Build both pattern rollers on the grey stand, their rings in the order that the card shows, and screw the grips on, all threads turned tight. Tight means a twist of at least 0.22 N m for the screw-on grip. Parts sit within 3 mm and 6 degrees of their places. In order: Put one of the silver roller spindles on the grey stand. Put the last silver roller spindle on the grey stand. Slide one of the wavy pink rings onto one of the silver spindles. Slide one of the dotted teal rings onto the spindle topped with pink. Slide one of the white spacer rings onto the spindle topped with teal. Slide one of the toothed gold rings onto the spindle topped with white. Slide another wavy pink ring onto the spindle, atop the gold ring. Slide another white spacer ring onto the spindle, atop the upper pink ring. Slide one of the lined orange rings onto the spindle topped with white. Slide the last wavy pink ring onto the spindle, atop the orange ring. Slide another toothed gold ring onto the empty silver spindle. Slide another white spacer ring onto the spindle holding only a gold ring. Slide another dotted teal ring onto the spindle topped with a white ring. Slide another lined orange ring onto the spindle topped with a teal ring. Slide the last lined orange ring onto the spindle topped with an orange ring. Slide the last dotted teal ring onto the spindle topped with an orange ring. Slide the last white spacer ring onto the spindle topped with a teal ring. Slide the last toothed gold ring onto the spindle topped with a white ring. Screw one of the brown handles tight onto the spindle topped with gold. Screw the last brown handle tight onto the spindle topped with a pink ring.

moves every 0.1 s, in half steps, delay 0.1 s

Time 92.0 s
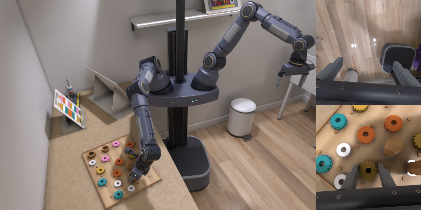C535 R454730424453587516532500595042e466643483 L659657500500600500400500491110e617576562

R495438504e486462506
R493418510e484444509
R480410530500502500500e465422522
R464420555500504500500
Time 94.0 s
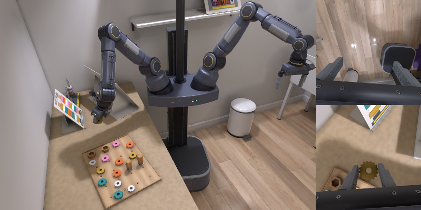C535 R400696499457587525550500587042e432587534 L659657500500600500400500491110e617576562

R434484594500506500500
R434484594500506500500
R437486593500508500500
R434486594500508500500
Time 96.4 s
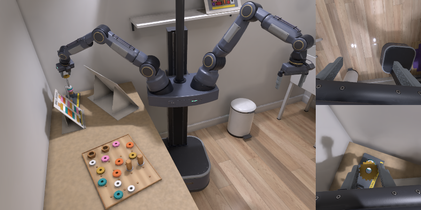C535 R319682614466587536573500569042e410600576 L659657500500600500400500491110e617576562

R492508511
hold
hold
R502498501
R502500501
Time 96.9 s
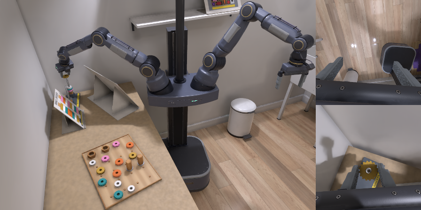C535 R317684617466586537573500568042e408604578 L659657500500600500400500491110e617576562

R503510499
R503522499
R503536499
R502546501
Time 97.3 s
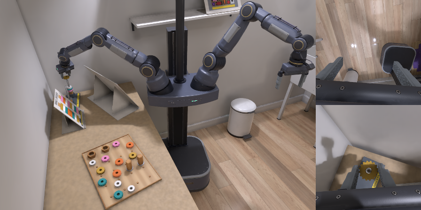C535 R317687617466586537573500568042e407605578 L659657500500600500400500491110e617576562

R503562499
R502568501
R502558501
R502538501500500500514
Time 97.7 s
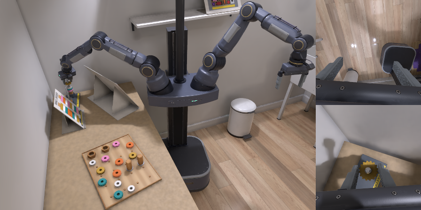C535 R317700617466587537573500568042e404610578 L659657500500600500400500491110e617576562

R500518500
hold
R502500501
hold
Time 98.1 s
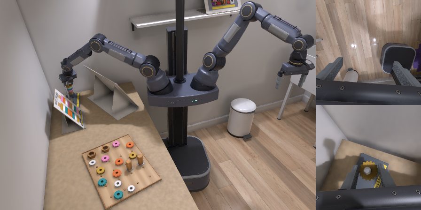C535 R317704617466587537573500568049e402613578 L659657500500600500400500491110e617576562

R502498501
hold
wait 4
R501498498
hold
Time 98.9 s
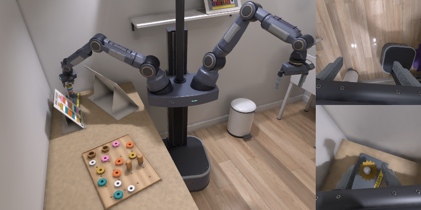C535 R317704617466587537573500568056e403613578 L659657500500600500400500491110e617576562

hold
R502500501
hold
R502498501
R502484501
R503468499
R504442497
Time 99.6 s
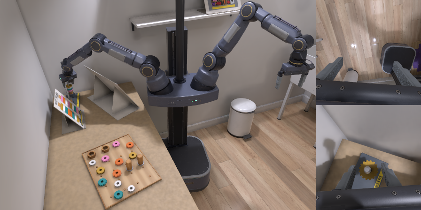C535 R317703616466587537573500568056e403612578 L659657500500600500400500491110e617576562

R508424489500500500497
R523420465
R539434439
R545460429
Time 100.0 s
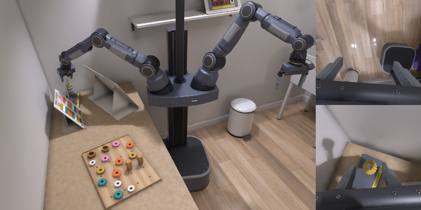C535 R319689613466586537573500568056e408603576 L659657500500600500400500491110e617576562

R544482431498502499500
R541496436
R543500432
R549502422
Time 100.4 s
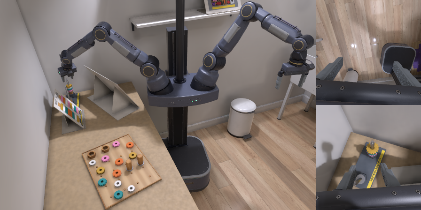C535 R328684598466587536573501568053e415593568 L659657500500600500400500491110e617576562

R554504411e530472469
R557508406e530474469
R558510409501502498500e526478468
R560512405e523482469
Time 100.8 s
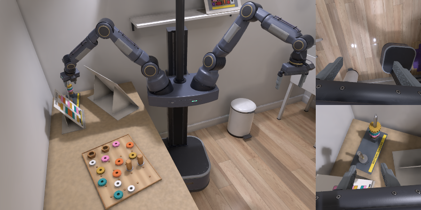C535 R339685580466587536573500568053e422587561 L659657500500600500400500491110e617576562

R559514407
R559516407
R557514406
R558514409500502500500
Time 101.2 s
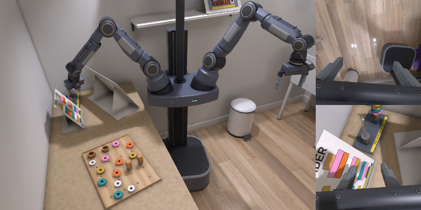C535 R352688560466587537574500567053e426584554 L659657500500600500400500491110e617576562

R559516407
R557516410
R556516408
R557516406
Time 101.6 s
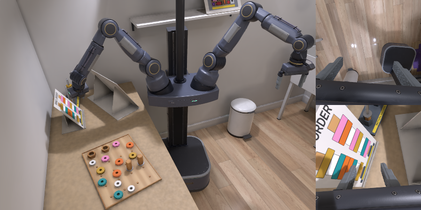C535 R364691540467586538575500567053e428584548 L659657500500600500400500491110e617576562

R558516409
R557514410
R556514408
R557516406e495526454
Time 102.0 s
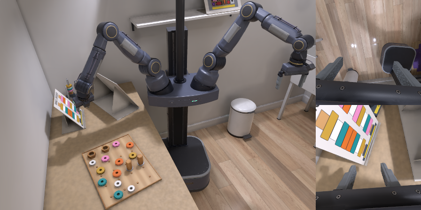C535 R376695521467586538575500567053e428586540 L659657500500600500400500491110e617576562

R555516409500502500500
R555518409
R559520407
R558524409
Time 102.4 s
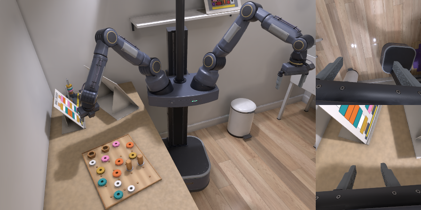C535 R388698500467586538575500566053e428592529 L659657500500600500400500491110e617576562

R556528412
R556534412
R554536411498500499500
R553540413
